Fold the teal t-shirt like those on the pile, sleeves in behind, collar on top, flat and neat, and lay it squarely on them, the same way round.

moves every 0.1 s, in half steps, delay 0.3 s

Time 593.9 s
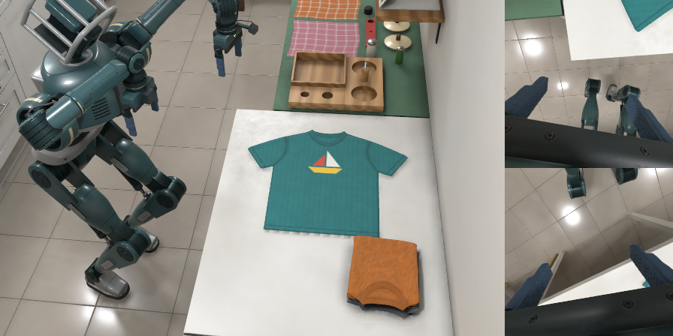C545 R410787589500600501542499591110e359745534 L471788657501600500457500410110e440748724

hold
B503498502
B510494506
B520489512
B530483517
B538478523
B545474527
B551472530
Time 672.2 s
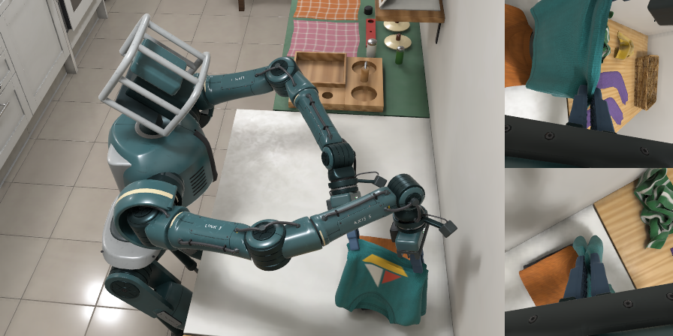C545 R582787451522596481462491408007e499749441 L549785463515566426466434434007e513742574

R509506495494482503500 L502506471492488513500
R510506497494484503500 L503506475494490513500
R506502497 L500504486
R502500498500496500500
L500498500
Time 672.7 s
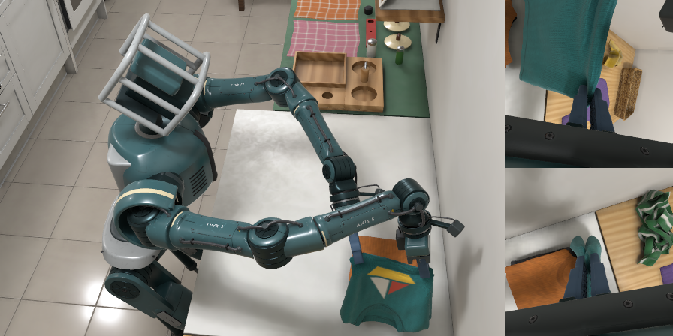C545 R585789449523595479479484403007e500750443 L550787455517561422484424437007e512745567

hold
hold
hold
hold
hold
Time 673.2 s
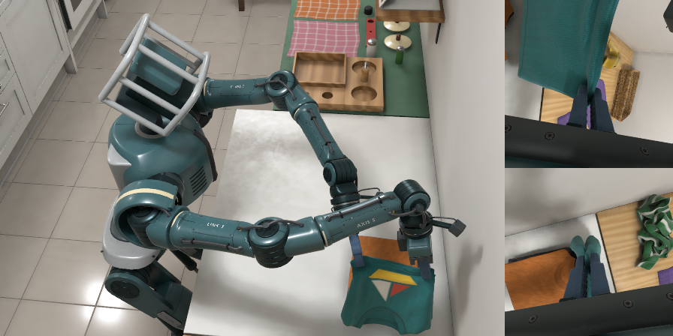C545 R586789448524595480482484403007e500751444 L550787454517560422486423438007e512746565

hold
hold
hold
hold
hold
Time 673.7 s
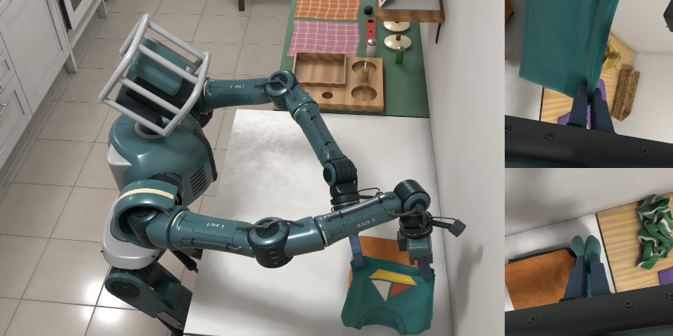C545 R586789448524595480482484403007e500751444 L550787454516560422486423438007e512746565

hold
hold
hold
hold
hold
R500506500 L500506500
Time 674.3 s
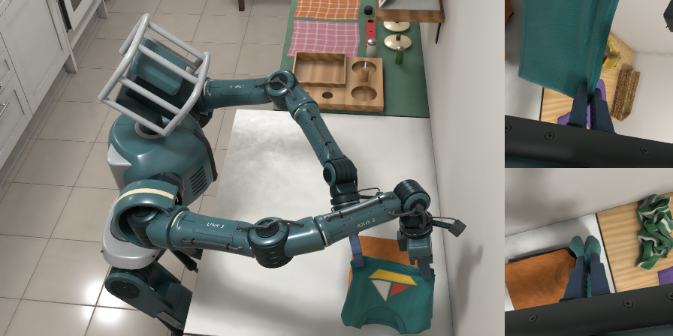C545 R586789448524595480482484403007e500751444 L550787454517560422486423438007e512746565

R500514500e498498496 L498514500
R500520500 L498518500
R500520500 L498520500
R498522500 L498522500
R498522500 L498522500
R500518500 L498518500
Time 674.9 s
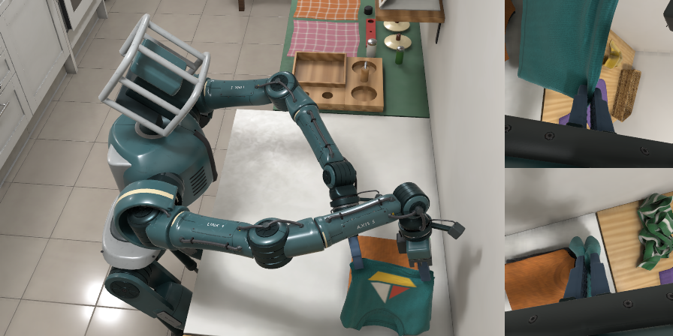C545 R586791448524595480482484403007e500751443 L550790454516560422486423438007e512747565

R500516500 L498514500
L498508500
hold
hold
L500500500
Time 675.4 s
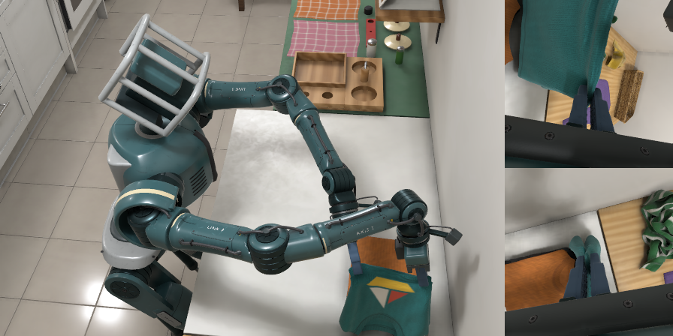C545 R585797448524595480482484403007e500753441 L550795454517560422486423438007e513750565

hold
B500502500
B500508500
B501516500
B502523500
B502529500
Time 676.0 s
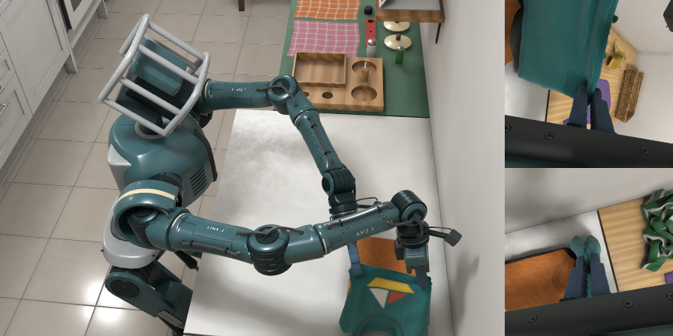C545 R585797449524595480482484403007e499753441 L549795454517560422486423438007e513750565

B502532500
B502531500
B501529500
B501525500
B501519500
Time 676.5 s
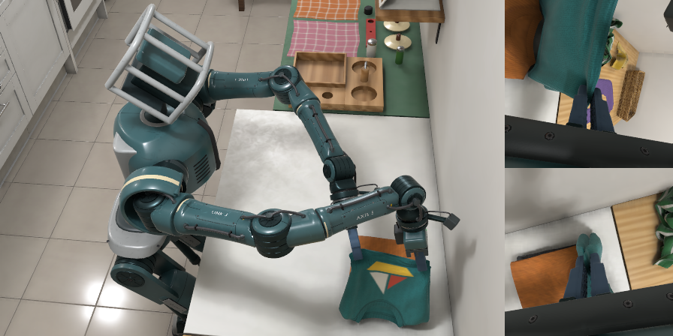C545 R587797461524595480482484403007e501753454 L551795467517560422486423438007e515750578

B501511500
hold
hold
hold
hold
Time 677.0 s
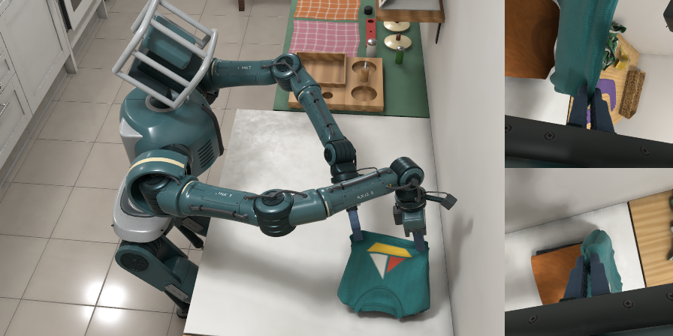C545 R589797474524595480482484403007e503753466 L553795479517560422486423438007e516750590

hold
hold
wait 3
R501504508498500500500 L501504508
R504508516 L502508518
R505512524496498499500 L503510524500498502500
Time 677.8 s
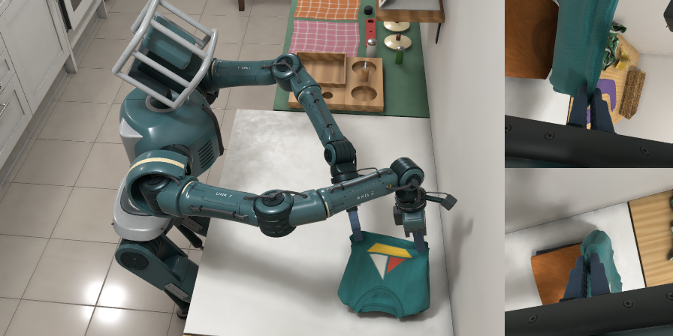C545 R589797473524595480482484403007e503753466 L553795478517560422486423438007e516750590

R505514524496500499500 L503512526
R505516526496500501500 L504514528
R506518528494498501500 L504518528
R506520529494498499500 L506520529
R506522529494500499500 L504522530
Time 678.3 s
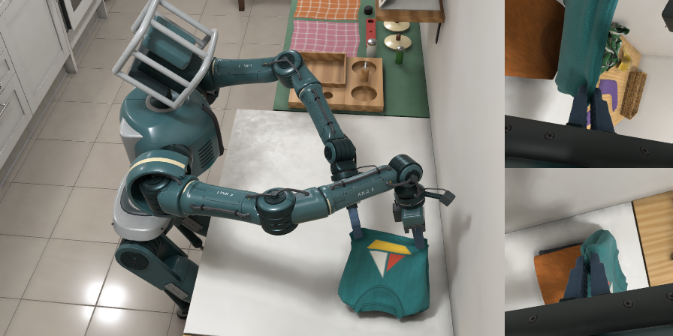C545 R590799477524594477481482403007e504754468 L554797483517561422487423437007e517750594

R508524529494500499500 L504526530
R508528529494500499500 L506528531
R508530527494500501500 L506530529
R506532528492498501500 L504532528
R506532528492498499500 L504532528
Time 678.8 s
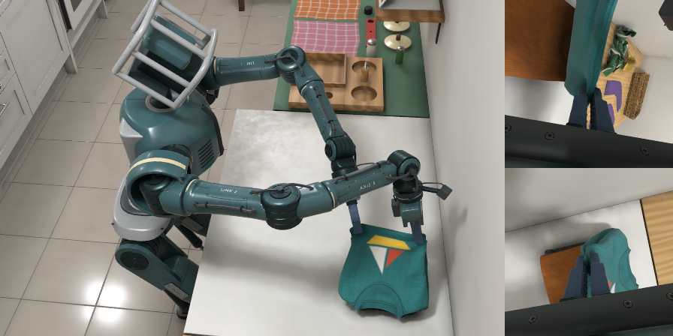C545 R591805485524593472482476405007e507757474 L555803491517561422487423437007e519752601

R505534526492500499500 L504534528e505516522
R507534523494500499500 L505534526e504516518
R507534523494498501500 L505534524e503518520
R505532522494498501500 L503534522e502518518
R505532522492500499500 L503532522
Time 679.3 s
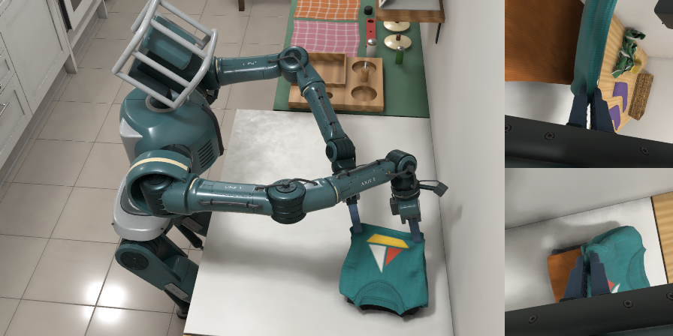C545 R593814493524591466482470406007e510761482 L557812498517560422487423437007e521756608

R504530518494500499500 L503530520
R504528518494498501500 L503530520
R504526516494500501500 L502526518500500500500
R504526516494500501500 L502524516
R504522512 L502520514
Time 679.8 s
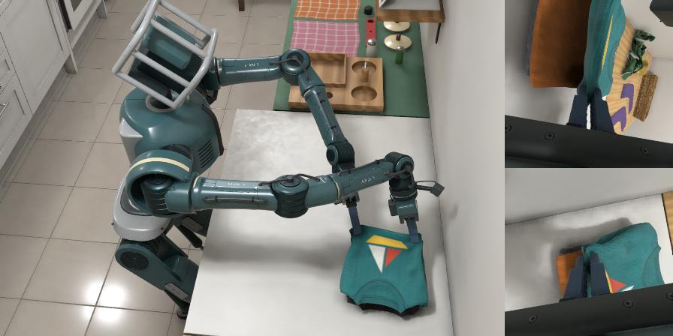C545 R594822499524589461482465408007e512766490 L558821504517561422487423437007e522762612

R503518510496498501500 L502518512
R503508506 L501510506
hold
R502500500500500498500
L498500500
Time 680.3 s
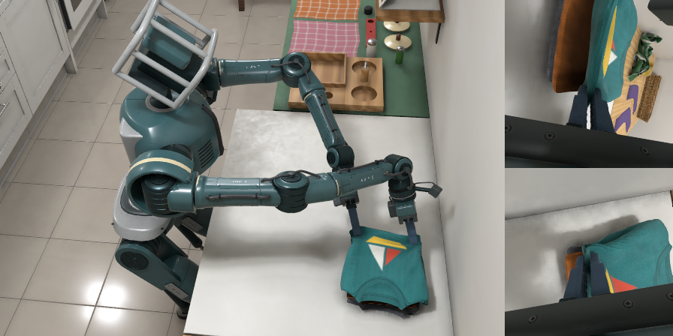C545 R595829502523588457483461410007e512771498 L559827508517561422487423437007e522766615

hold
R500500498
hold
hold
hold
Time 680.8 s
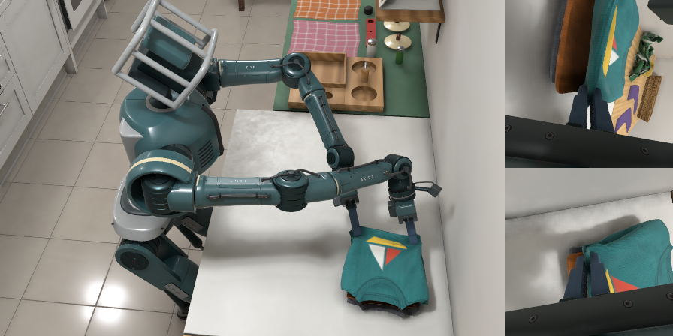C545 R595829503523587457483460410007e512771499 L559828509517561422487423437007e522767615

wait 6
R502504504 L501504504
R503508506 L501508506
R503512510498498500500 L501510508
R505512509496498501500 L501510510500498502500
R505512509 L501510510
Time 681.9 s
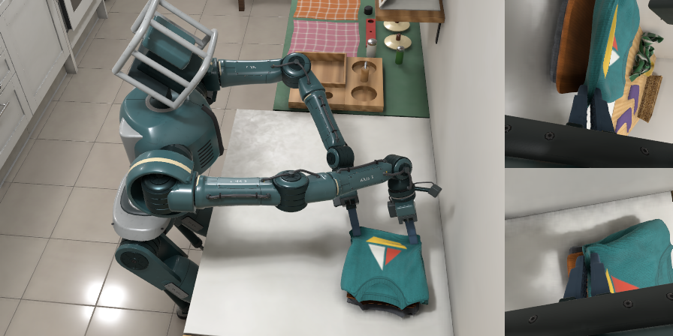C545 R595830503523587457483460410007e512771499 L559828509517561422487423437007e522767616

R503510508498498500500 L501510510
hold
hold
hold
hold
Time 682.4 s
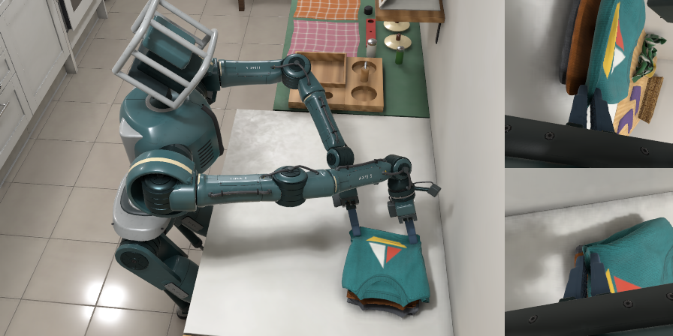C545 R595832505523587456484458410007e512774505 L559831511517561422488423437007e522769617

R502500502500500500511 L500498502498500502512
R502498502500500500523 L500496500498500502524
R502498500 L500494502500500500500
R500494498500500500519 L500492502502500500523
R500492502 L500490502500500500500
R499490504 L499488506
R497486510 L500486512
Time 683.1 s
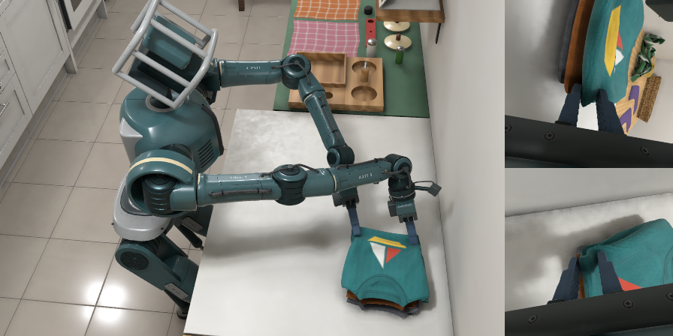C545 R596832506523587456484458411030e512774507 L559830511516560422488423438027e522769618

R496482515 L498484518
R495478523 L495480523
R493472523 L493478527
R488468520 L494472529e495466525
R486468516 L493468527e493468527
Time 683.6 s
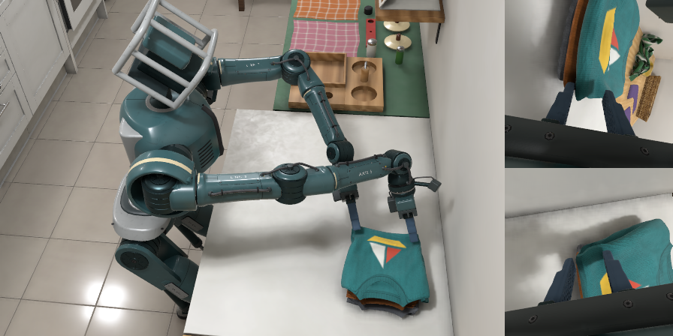C545 R595829507523587456484458411040e512772506 L559827514516560422488423438040e522767621

R483468512e501468476 L495464523e498486516
R483470510 L496468519e493478523
R489480506 L499478510e495480511
Le498492502
L500502500
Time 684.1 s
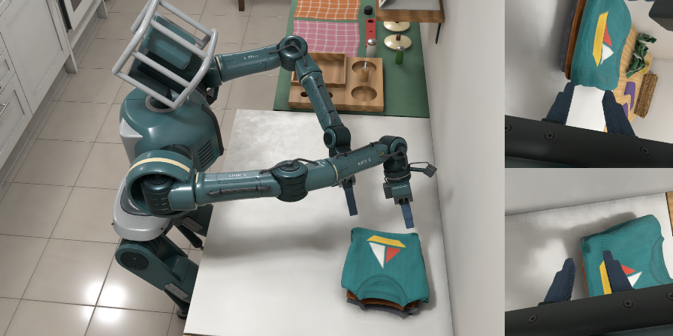C545 R592820513523586455484458411040e512766502 L557819521516560422488423438040e521760628

hold
R498498500502500500505 L498500500502500500504
R495494495504500499500 L494498499512502498500
R492488485506500499507 L488496498520506497510
R487480479508500499500 L483494496524508497500
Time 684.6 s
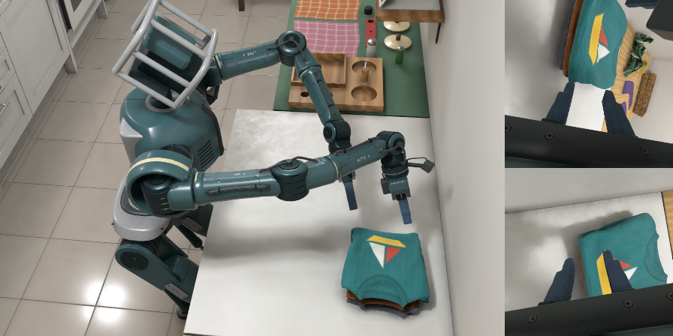C545 R591818513523587455484458411040e512764501 L557816522516560422488423438040e520757629

R485476478510500501507 L482494498526508497507
R483476478512498500500 L479492497528506496500
R483474474512498500508 L477494497528506496508
R480470472512500500500 L475494497526508497500
R480470472512500500509 L473494497526508495509
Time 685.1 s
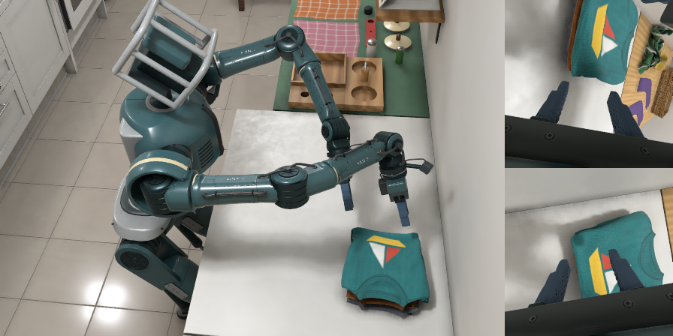C545 R588814510523589461484464408058e512760490 L553815522514573433483435426058e519747623

R480468472514500498500 L473494495525506493500
R478468469514500498509 L471498494525506491509
R478468469514500500500 L471500496525504489500
R480468470514498500509 L473500497524502485509
R480468470514498500500e474484455 L475502497524502483500
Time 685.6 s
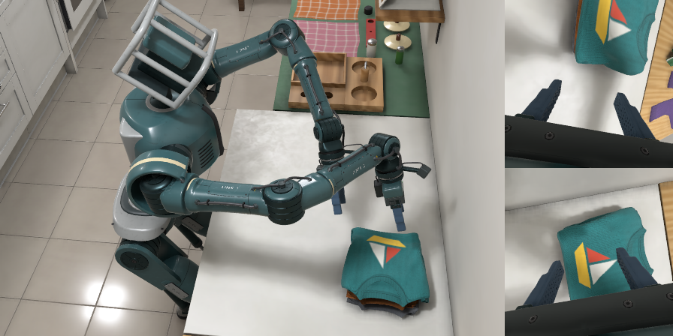C545 R583806502525593472485475404075e507755474 L547813521515586452475456414075e515736612

R480468470514500500507 L475504495526502481507
R480470472512500500500 L475506497525504479500
R483472474512500500506 L477506497523504479506e467478446
R485474478512500500500 L479506497514502480500e477486463
R485476480510500501505 L481506496504502483505e481488474
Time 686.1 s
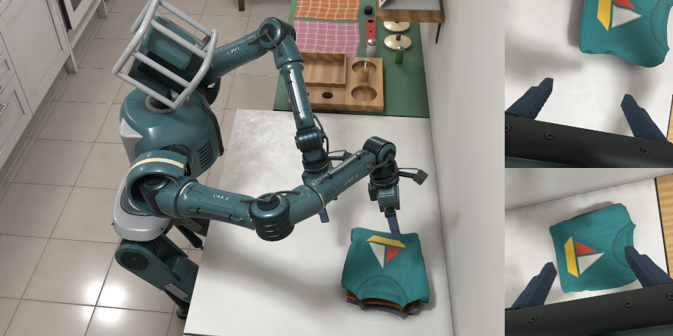C545 R577797494525596485485488402099e500752461 L539814520527592472468481407099e507725597

R486480482508500499500 L483506496500502488500e484490482
R488482483508500499500 L485504496501502490500e488494487
L492502497499502494500
R499496496
hold
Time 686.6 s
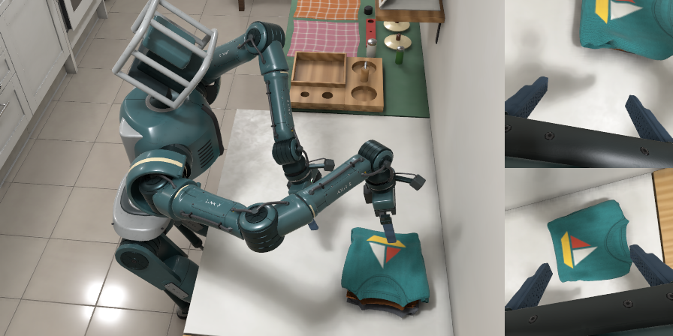C545 R573790488526596494486498401110e494751453 L534816519542589482465498406110e500721587

hold
R495508505
R487518510500500502494
R481526512
R480530515500500502489
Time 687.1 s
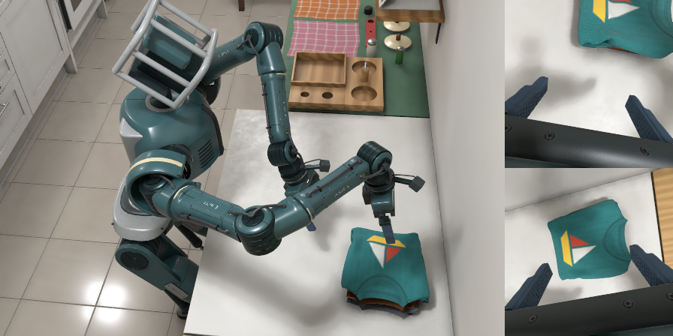C545 R572789487526597496486500401110e493750452 L533816518545588481464498407110e499720586

R478534515501502504500
R476538515501502506487
R476540515501502508500
R477544513503502510483
R479546513503502510500
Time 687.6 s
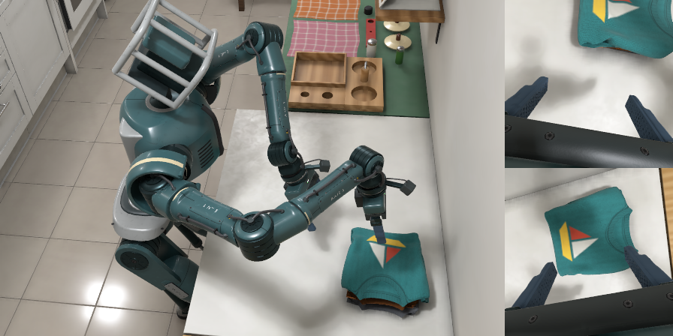C545 R567795490524597496485500401096e492753450 L533816518544588481464498407110e499720586

R479550511501500510486
R481550510501500508500
R483550508501502508495e502516500
R487550506501502506500e502516500
R489550506501502506500e502514502
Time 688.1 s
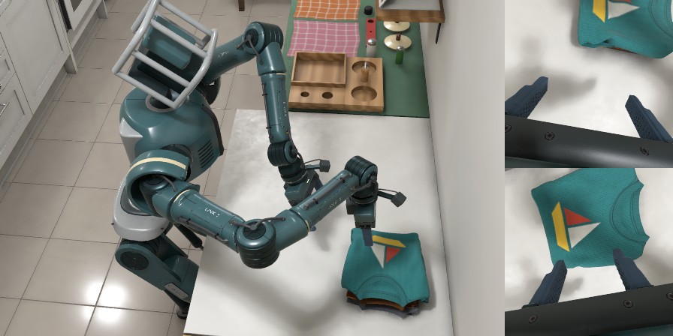C545 R561807494516599498484500401061e493758449 L533816518544588481464498407110e499720586

R491548505
R493544505
R494542503
R496540501500502500500
R496536501
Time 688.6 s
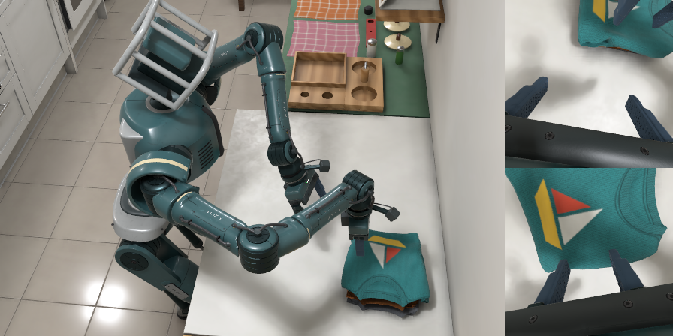C545 R558821495510599498482500402056e493763449 L533816518544588481464498407110e499721586

R498530500
R498526500
R500522502
hold
R500506500
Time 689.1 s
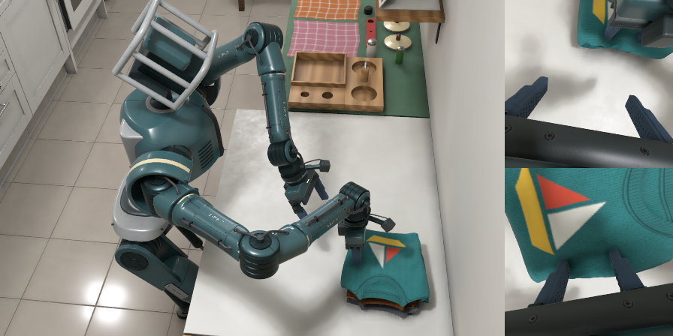C545 R557831496510599498481500402056e493768449 L533816518544588481464498407110e499721586

hold
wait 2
R500500500
R500490500
R500478500 L500500500
R500466500
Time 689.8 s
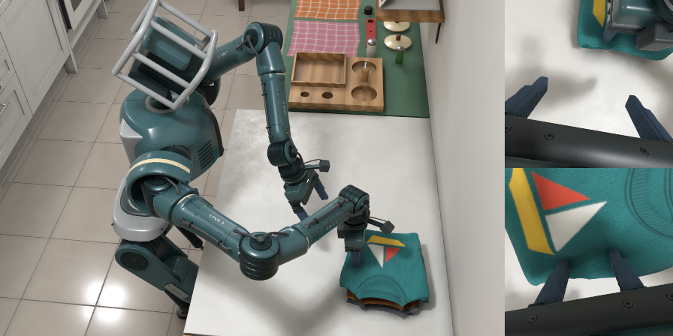C545 R557833496510599498481500402056e493769449 L533816518544588481464498407110e499721586

R500458500
R500456500
R502458500502502500500
R502464500e498476500
R500478500500500500500e500486500
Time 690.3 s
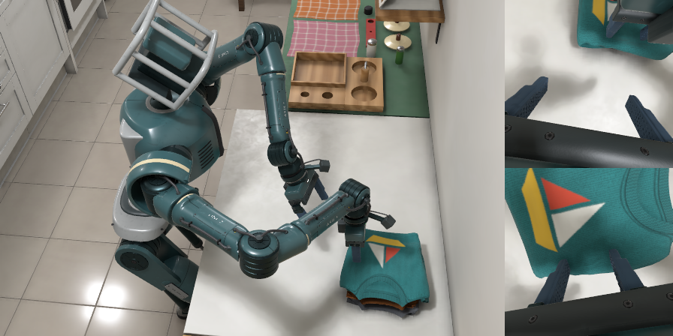C545 R556827496510599498481500402056e493766448 L533816518544588481464498407110e499721586

Re500496500
hold
hold
hold
hold
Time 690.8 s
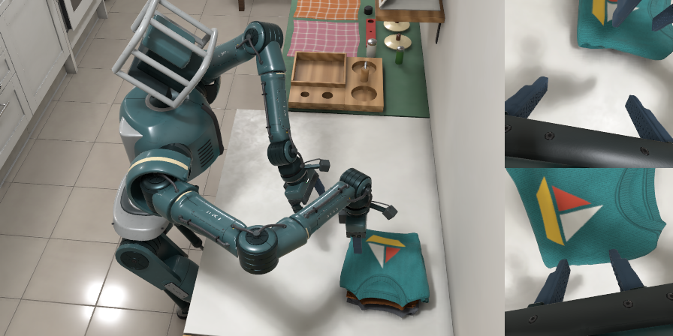C545 R557819496511599499481501402056e493762448 L533816518545587481464498407110e499720586

R510496499500500500504
R520492497
R528488498500500498500
R532488498499500496500
R536488497499500494500
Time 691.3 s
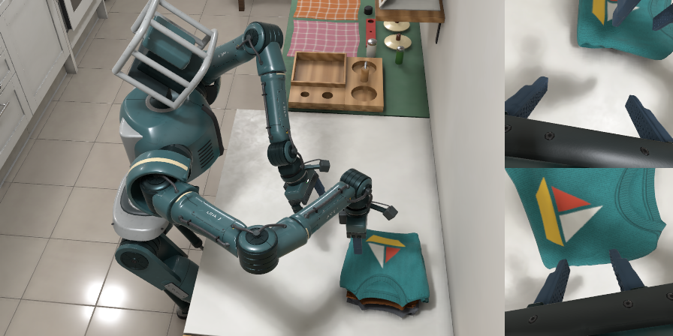C545 R557819496511599499481501402060e493762449 L533816518544588481464498407110e499720586

R540488497499500492500
R544488496499500490500
R548490496499500490500
R548494496499500490500
R548498496496500488500
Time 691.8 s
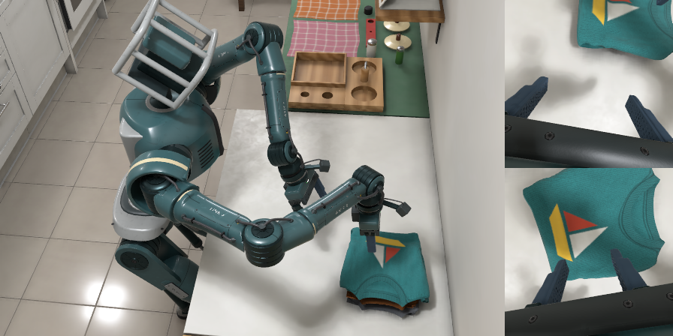C545 R566816495514599498481501402060e496762453 L533816518544588481464498407110e499720586

R548504496496500488500
R548508496499500490500e515500524
R544512494499500494500
R540516495499500496500
R534526498
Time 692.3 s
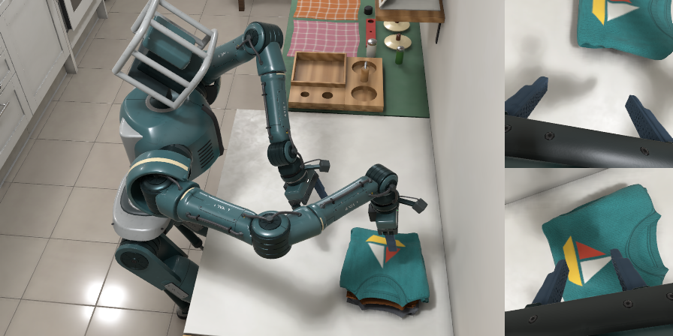C545 R579815494524597496481501402060e500762459 L533816518544588481464498407110e499720586

R528530498500500498500
R524534497
R518538498
R512542498
R508542499
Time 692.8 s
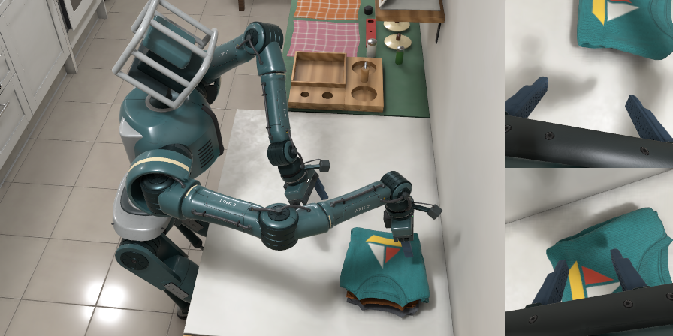C545 R589820493527596496481501402060e505765466 L533816518544588481464498407110e499720586

R506540499
R502534500
R500520502
hold
R500500500
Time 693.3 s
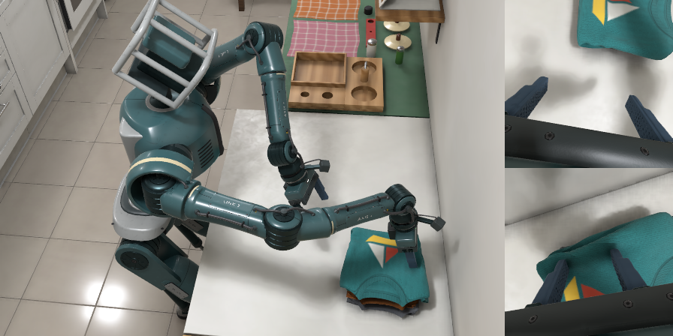C545 R593831493527596496481501402060e507771470 L533816518544588481464498407110e499720586

R500490500
R498478500
R498466500
R496458501
R492456501e497470490 Le500502500
